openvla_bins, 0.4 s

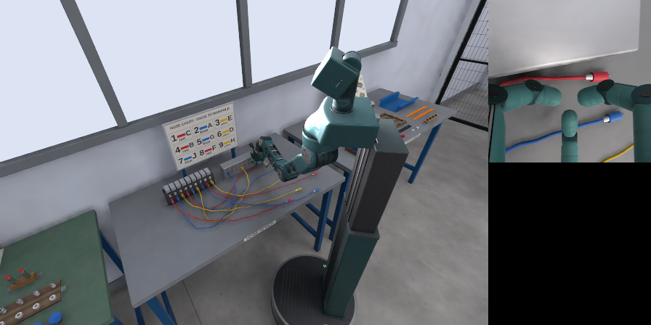R 126 2 1590, 30 47 83, 95 -18 -25, 21, tips 0 -19 137, 16 9 136, -16 9 137. Base. Camera 1030, -8 -78 -62

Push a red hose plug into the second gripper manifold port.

141 126 143 128 126 126 36 128 128 128 128 128 128 128 128 128 128 128 128
